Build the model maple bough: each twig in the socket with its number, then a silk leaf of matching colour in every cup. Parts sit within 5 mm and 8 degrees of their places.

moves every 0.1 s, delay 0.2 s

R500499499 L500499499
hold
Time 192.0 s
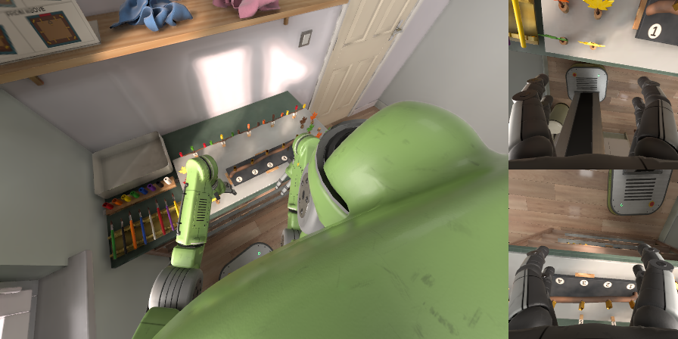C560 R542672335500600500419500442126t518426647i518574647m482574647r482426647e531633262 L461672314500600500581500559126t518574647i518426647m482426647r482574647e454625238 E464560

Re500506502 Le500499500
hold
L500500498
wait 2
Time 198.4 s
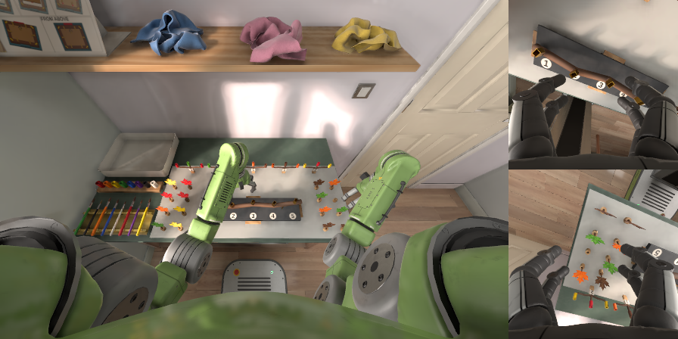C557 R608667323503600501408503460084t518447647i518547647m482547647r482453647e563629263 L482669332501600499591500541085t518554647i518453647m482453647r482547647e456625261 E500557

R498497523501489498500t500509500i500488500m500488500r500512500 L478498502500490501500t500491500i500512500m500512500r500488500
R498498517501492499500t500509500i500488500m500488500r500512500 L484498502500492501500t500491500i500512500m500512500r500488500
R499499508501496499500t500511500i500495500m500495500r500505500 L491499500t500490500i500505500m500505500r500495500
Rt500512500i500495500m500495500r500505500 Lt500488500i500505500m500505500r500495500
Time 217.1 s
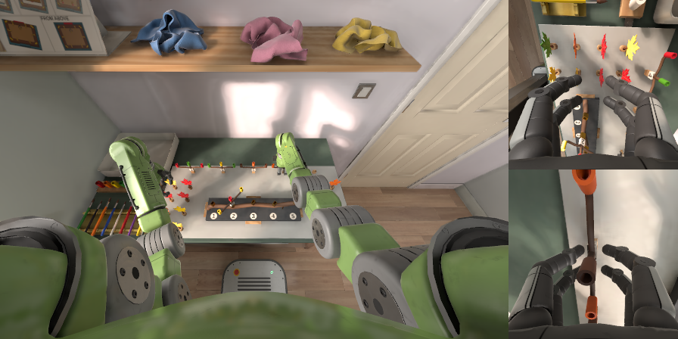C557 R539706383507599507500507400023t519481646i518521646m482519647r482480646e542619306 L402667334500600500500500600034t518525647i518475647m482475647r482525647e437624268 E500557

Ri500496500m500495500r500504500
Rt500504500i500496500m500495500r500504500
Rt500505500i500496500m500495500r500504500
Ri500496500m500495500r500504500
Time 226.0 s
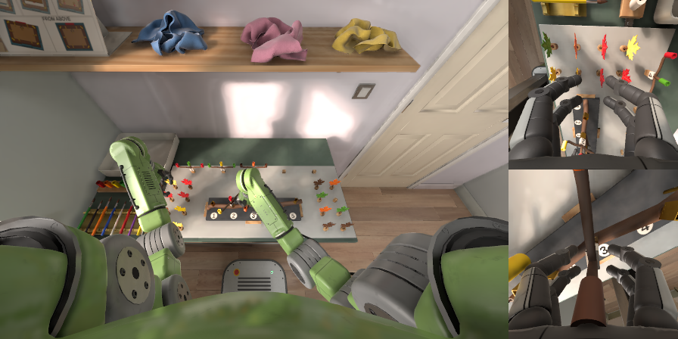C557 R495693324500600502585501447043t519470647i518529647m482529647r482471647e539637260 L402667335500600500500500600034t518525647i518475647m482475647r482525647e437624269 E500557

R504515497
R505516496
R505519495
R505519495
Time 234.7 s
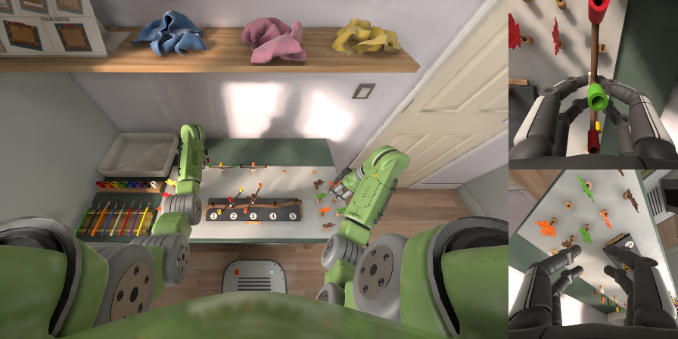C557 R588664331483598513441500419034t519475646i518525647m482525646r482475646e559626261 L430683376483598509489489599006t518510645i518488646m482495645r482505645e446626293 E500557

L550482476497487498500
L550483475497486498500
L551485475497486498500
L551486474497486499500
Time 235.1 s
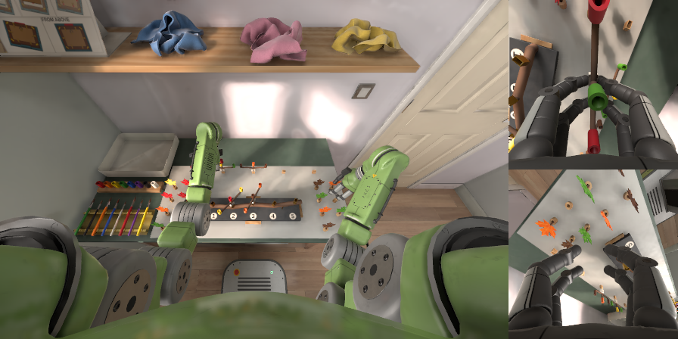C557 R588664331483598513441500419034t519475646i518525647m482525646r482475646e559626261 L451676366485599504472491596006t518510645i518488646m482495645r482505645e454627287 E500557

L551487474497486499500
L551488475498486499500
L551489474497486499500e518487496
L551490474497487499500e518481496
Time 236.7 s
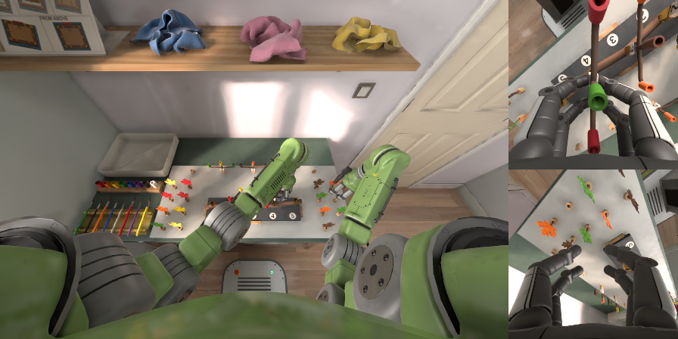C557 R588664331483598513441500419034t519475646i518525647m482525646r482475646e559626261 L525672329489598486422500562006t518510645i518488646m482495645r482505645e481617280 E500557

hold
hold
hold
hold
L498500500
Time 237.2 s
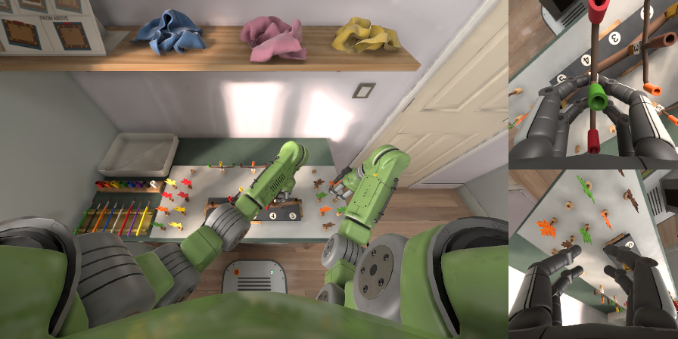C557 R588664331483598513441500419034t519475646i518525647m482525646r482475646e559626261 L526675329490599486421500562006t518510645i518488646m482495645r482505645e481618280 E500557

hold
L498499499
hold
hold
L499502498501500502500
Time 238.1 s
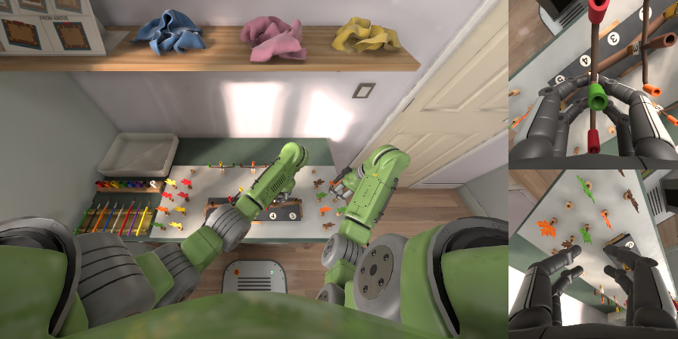C557 R588664331483598513441500419034t519475646i518525647m482525646r482475646e559626261 L525676329487598488421498562006t518510645i518488646m482495645r482505645e481619279 E500557

L499507499
L498507499
L498507499
L498508498
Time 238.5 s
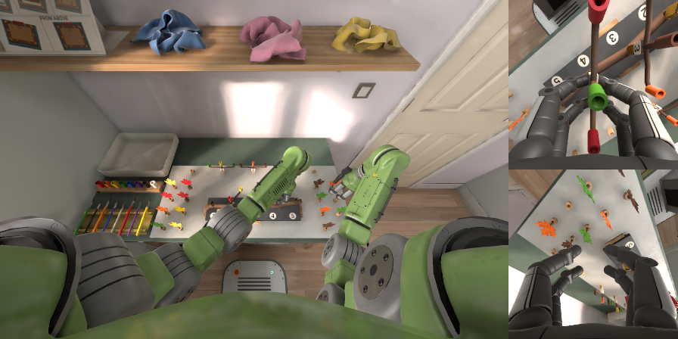C557 R588664331483598513441500419034t519475646i518525647m482525646r482475646e559626261 L525678329484598490422494562006t518510645i518488646m482495645r482505645e482620279 E500557

L498508498
hold
hold
L497506498
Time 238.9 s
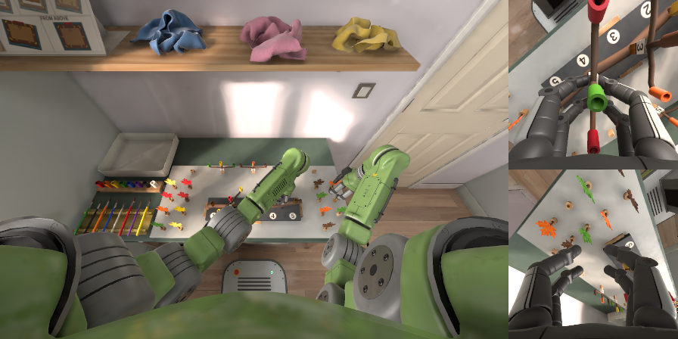C557 R588664332483598513441500419034t519475646i518525647m482525646r482475646e559626262 L526681329485598490421494562006t519510645i518488645m482495645r482505645e482621279 E500557

hold
Lt500481490i500530483m500527482r500473482
L498503498t500493497i500511496m500510495r500490495
L499500498t500501500i500500501m500499500r500501500
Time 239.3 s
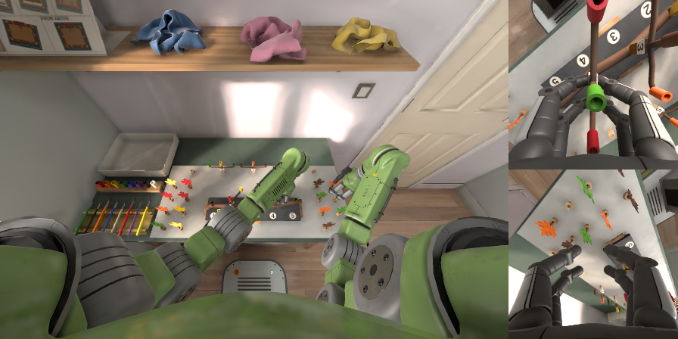C557 R588664332483598513441500419034t519475646i518525647m482525646r482475646e559626262 L526681329485598490421494562006t519510645i518488645m482495645r482505645e482621279 E500557

L499499498t500501500i500499500
Lt500501500i500499500m500499500r500501500
L499502499t500501500i500498500m500499500r500501500
L498504498t500506500i500495500m500493500r500507500
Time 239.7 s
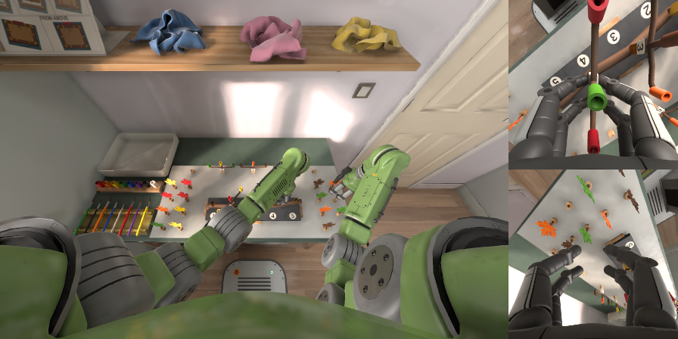C557 R588664332483598513441500419034t519475646i518525647m482525646r482475646e559626261 L526681329484598490421494562010t519512645i518486646m482493646r482507646e482621279 E500557

L496506495500501498500t500514500i500487500m500484500r500516500
L494508491501502497500t500517501i500485500m500480501r500520501
L492509487501504495500t500511501i500490500
L491509485501505494500
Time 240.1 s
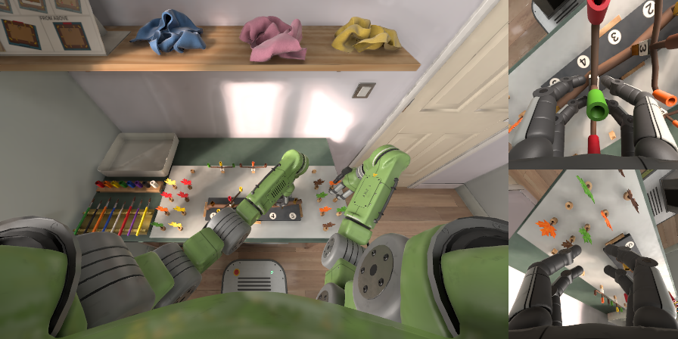C557 R588664331483598513441500419034t519475646i518525647m482525646r482475646e559626261 L525683328486598490422495562027t519522646i518478646m482484646r482516646e481622278 E500557

L492507487501504495500m500496500r500504500
L494506491
L497507495500501499500
L498508499
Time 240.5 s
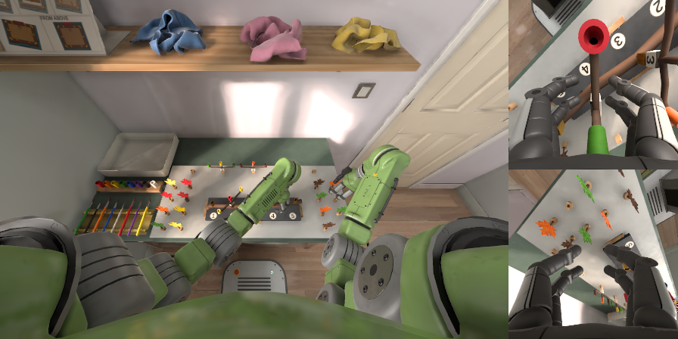C557 R588663331483598513441500419034t519475646i518525647m482525646r482475646e559626262 L522686323492599492425499567042t519529647i518471646m482472647r482528647e475627272 E500557

L498510500
L496513499
L495515497
L494517496
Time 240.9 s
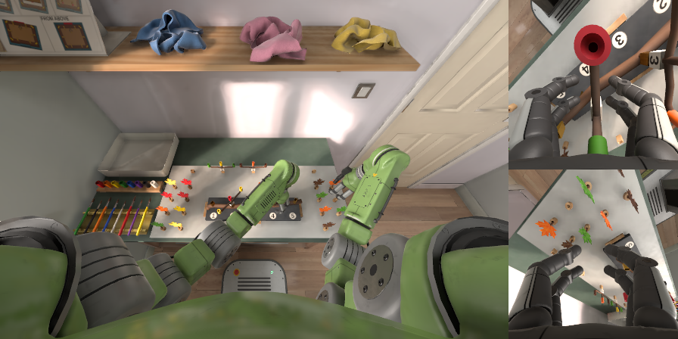C557 R588664332483598513441500419034t519475646i518525647m482525646r482475646e559626262 L522688324493600493426500567042t519530647i518471646m482471647r482529647e474628271 E500557

L494519496
L494519496
L495519495
L494520495
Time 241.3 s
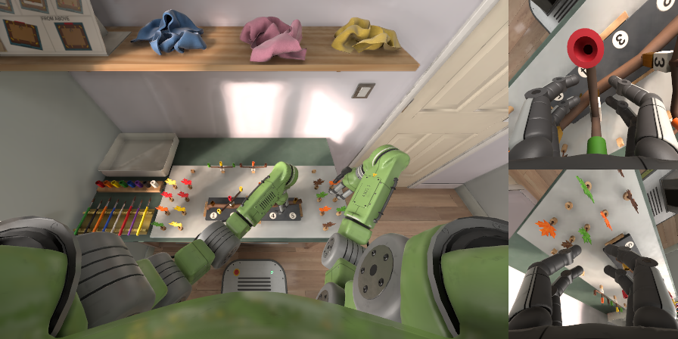C557 R588664332483598513441500419034t519475646i518525647m482525646r482475646e559626262 L522691324493600493426499567042t519530647i518471646m482471647r482529647e474630271 E500557

L493520494
hold
hold
hold
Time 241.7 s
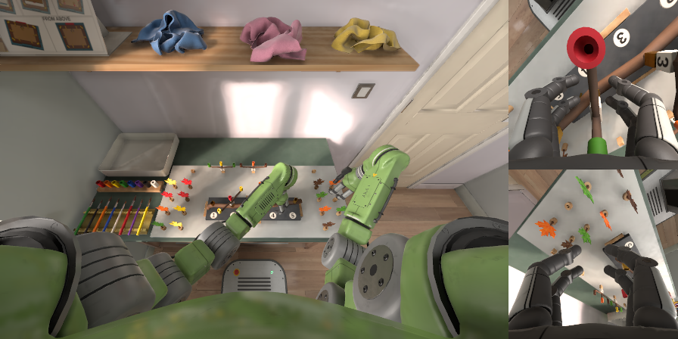C557 R588664332483598513441500419034t519475646i518525647m482525646r482475646e560626263 L522692324495600495426500567042t519530647i518471646m482471647r482529647e474630272 E500557

L493515496498500502500t500498500i500501500
L494510496498500501500t500492498i500511497m500511497r500489497
L496504497499500501500t500498500i500502500m500502500r500498500
L498498498t500495499i500507499m500508499r500492499
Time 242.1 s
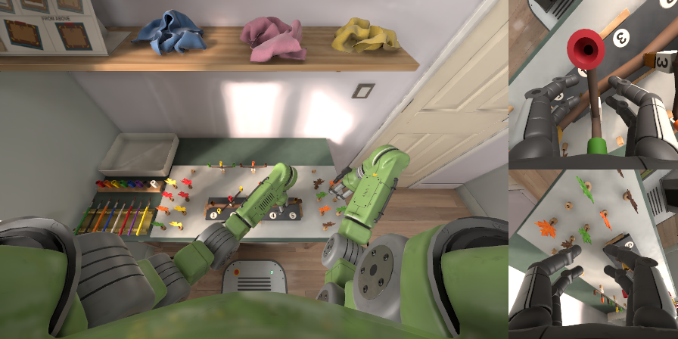C557 R588663332483598513441500419034t519475646i518525647m482525646r482475646e559626263 L522691324495600495426499567041t519529647i518472646m482471647r482529647e473630271 E500557

L499491499500500500500t500486496i500519494m500520494r500481494
L499483499t500497499i500504499m500505499r500495499
L499470498t500504502i500494502m500494502r500506502
L500460498t500509503r500511503
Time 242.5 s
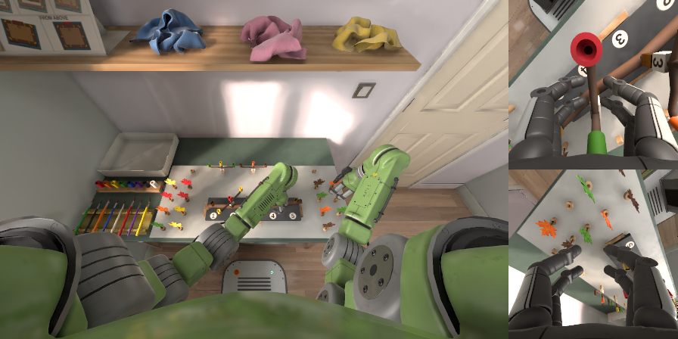C557 R588663332483598513441500419034t519475646i518525647m482525646r482475646e559626261 L522689323495600495426499567016t519517644i518485643m482486643r482516644e473630269 E500557

L499451500
L499448504499502501500r500503501
L498452515500505500500
L496461529500507500500
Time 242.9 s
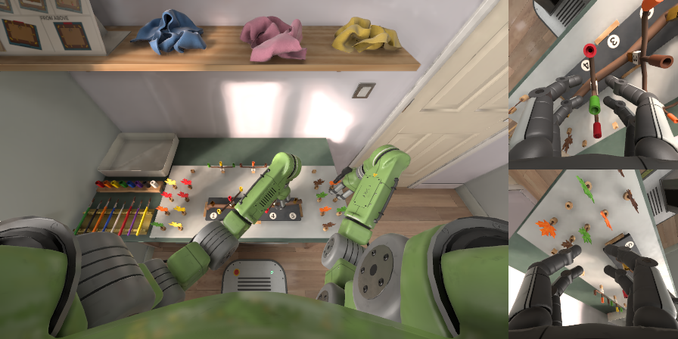C557 R588663332483598513441500419034t519475646i518525647m482525646r482475646e559626262 L522672323495600496426499567033t519525647i518476646m482476647r482525647e473625270 E500557

L491473542500509500500
L488483550501510500500
L484493553502512500500
L480500552502513500500
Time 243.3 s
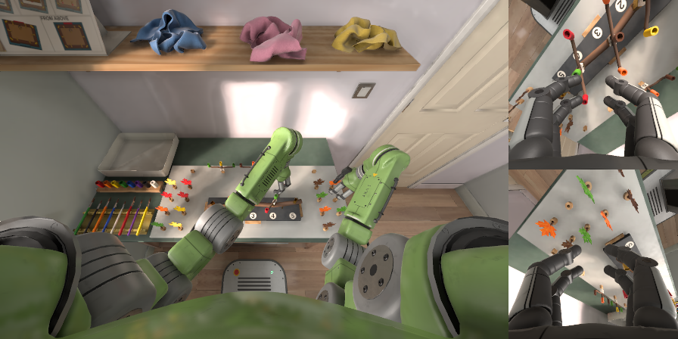C557 R588663332483598513441500419034t519475646i518525647m482525646r482475646e559626262 L520658337495600496434500575034t519525647i518475646m482475647r482525647e476614278 E500557

L474507550502514500500
L470511546502514500500
L465515542503514500500
L461518538503514500500
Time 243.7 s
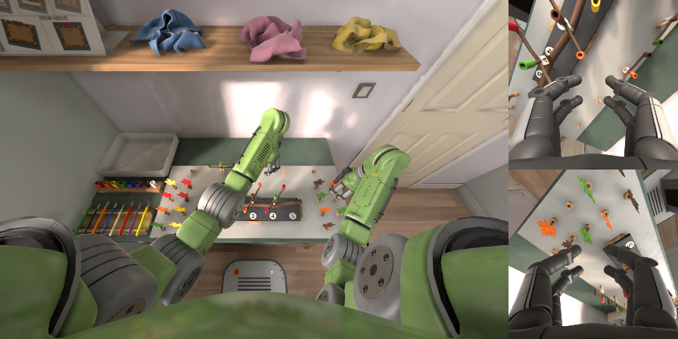C557 R588664331483598513441500419034t519475646i518525647m482525646r482475646e559626261 L511659358494600498449499586034t519525647i518475646m482475647r482525647e477609291 E500557

L458521533503515500500
L456522529503515500500
L453524524502514500500
L451526519502514501500e479504507
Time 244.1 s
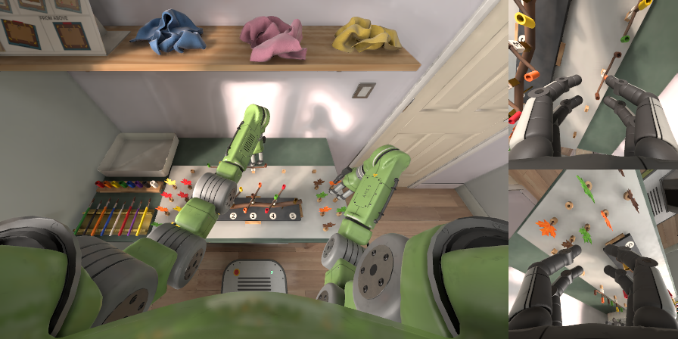C557 R588663331483598513441500419034t519475646i518525647m482525646r482475646e559626261 L496666373494600501468497595034t519525647i518475646m482475647r482525647e472608300 E500557

L451528514502513501500
L451529510503512501500
L451531506502511501500
L454533504502510501500
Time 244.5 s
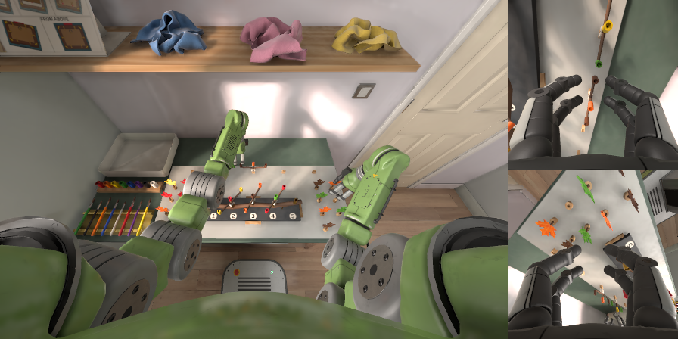C557 R588664331483598513441500419034t519475646i518525647m482525646r482475646e559626261 L476678382493600504487495599034t519525647i518475646m482475647r482525647e464610303 E500557

L464535502501507500500
L476537500501505500500
L488537500
L496535499
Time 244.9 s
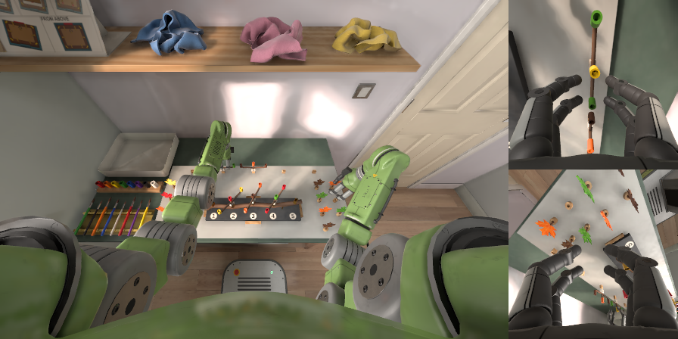C557 R588664331483598513441500419034t519475646i518525647m482525646r482475646e560626261 L460692384494600506499494600034t519525647i518475646m482475647r482525647e456615304 E500557

L500526498
L501517498
L501508498
hold
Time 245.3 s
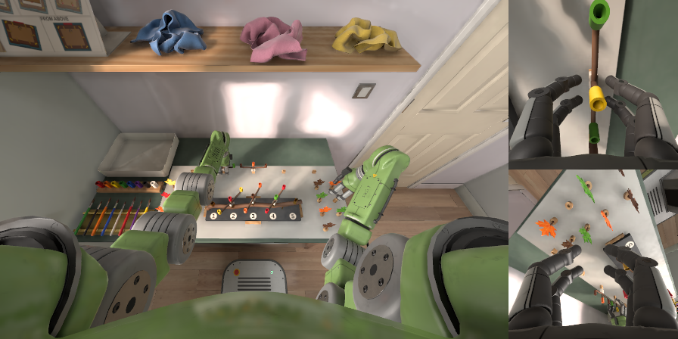C557 R588664331483598513441500419034t519475646i518525647m482525646r482475646e559626261 L457705384494600507501493600034t519525647i518475646m482475647r482525647e455616306 E500557

L499499499
hold
hold
Lt500497500i500502500m500503500r500496500
Lt500495500i500505500m500505500r500494500
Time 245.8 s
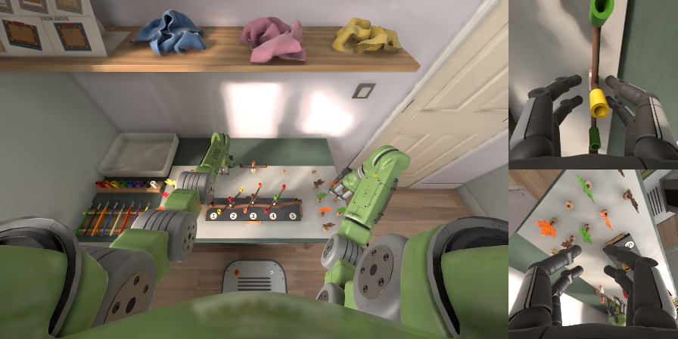C557 R588664331483598513441500419034t519475646i518525647m482525646r482475646e559626261 L458706384493600507500493600034t519525647i518475646m482475647r482525647e455616307 E500557

Lm500505500r500494500
Lt500495500i500505500m500505500r500494500
Lt500495500i500505500m500505500r500494500
Lt500495500i500505500m500505500r500494500
Lt500495500i500505500m500506500r500494500
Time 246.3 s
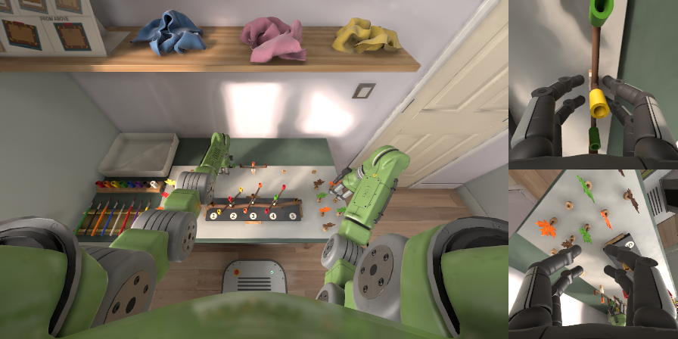C557 R588664331483598513441500419034t519475646i518525647m482525646r482475646e559626261 L458706384493600507500493600024t519520647i518480646m482480647r482519647e455616307 E500557

Lt500495500i500505500m500506500r500494500
Lt500495500i500505500m500506500r500494500
Lt500495500i500505500m500506500r500494499
Lt500501500i500500499m500506500r500493500
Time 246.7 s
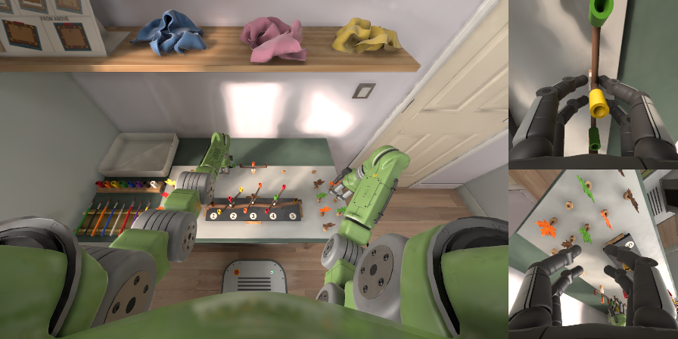C557 R588664331483598513441500419034t519475646i518525647m482525646r482475646e559626261 L458706384493600507500493600012t519514647i518485647m482486647r482513647e455616307 E500557

Lm500506500
Lt500493497i500510496m500508496r500492496
Lt500481491i500525488m500522486r500478486
Lt500472485i500537478m500534475r500466475
